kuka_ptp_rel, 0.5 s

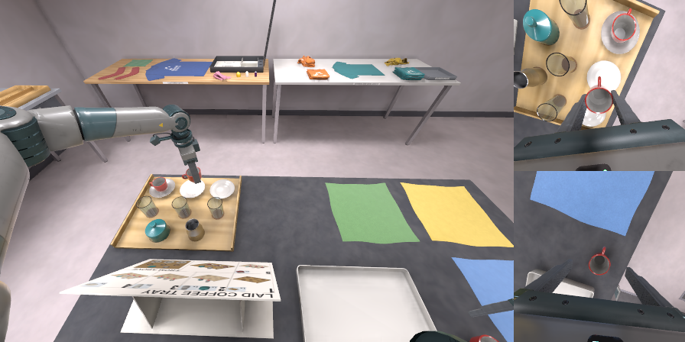R joints 73 130 -112 136 -109 58 -88, 121 -582 83, 0 0 -100, -99 -13 0, 128. L joints 92 34 -109 85 -86 72 -16, 685 215 115, 0 0 -100, 92 40 0, 57. Torso joints 805. Base. Camera 144 -15 682, 70 -3 -72, -5 -100 -1

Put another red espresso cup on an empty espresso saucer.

R: PTP_REL {A1 -0.02, A2 0.00, A3 0.06, A4 -0.05, A5 0.10, A6 0.01, A7 -0.08}
L: PTP_REL {A1 -3.16, A2 0.77, A3 -1.68, A4 -2.68, A5 -1.70, A6 -3.81, A7 -13.84}
L: GRIP(52.1)
